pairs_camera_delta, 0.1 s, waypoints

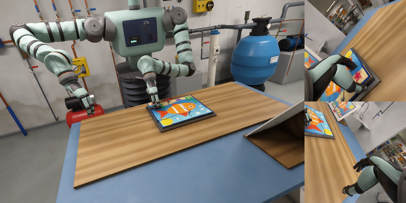R -249 31 605, 10 87 48, 69 29 -67, 55, tips 13 6 105, 18 73 105, 3 73 105. L 6 11 783, 10 87 48, -33 -42 84, 47, tips 13 -9 105, 18 -67 106, 4 -69 105. Base. Camera 434, -10 -87 -48

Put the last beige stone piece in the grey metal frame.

R: position x=+0 y=-1 z=+0 rotation rx=+0.2 ry=+0.2 rz=+0.0 grip=+1 thumb thumb_x=+0 thumb_y=+0 thumb_z=+0 index index_x=+0 index_y=+1 index_z=+1 middle middle_x=+0 middle_y=+0 middle_z=+0 | L: position x=+3 y=+0 z=+0 grip=-14 thumb thumb_x=+0 thumb_y=-5 thumb_z=+0 index index_x=+0 index_y=+3 index_z=+0 middle middle_x=+0 middle_y=+2 middle_z=+0 | base forward=+0 left=+0 turn_left=+0.0
